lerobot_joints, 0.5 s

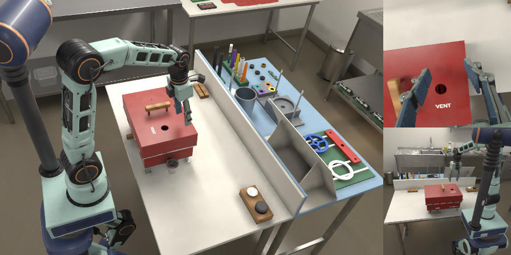R joints -11 5 11 110 -3 58 16, 436 148 1076, 13 2 -99, 13 -99 0, 66. Torso joints 339. Base. Camera 68 -723 1940, 30 65 -70, 93 -37 6
{"j1.pos": -11.0, "j2.pos": 5.0, "j3.pos": 10.7, "j4.pos": 109.9, "j5.pos": -3.3, "j6.pos": 58.1, "j7.pos": 15.9, "grip.pos": 48, "t1.pos": 338.6, "forward.pos": 0.0, "left.pos": 0.0, "turn_left.pos": 0.0}

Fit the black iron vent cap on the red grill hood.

{"j1.pos": 0.7, "j2.pos": 14.7, "j3.pos": 4.6, "j4.pos": 103.5, "j5.pos": -1.2, "j6.pos": 56.8, "j7.pos": -10.2, "grip.pos": 48, "t1.pos": 338.6, "forward.pos": 0.0, "left.pos": 0.1, "turn_left.pos": 0.0}
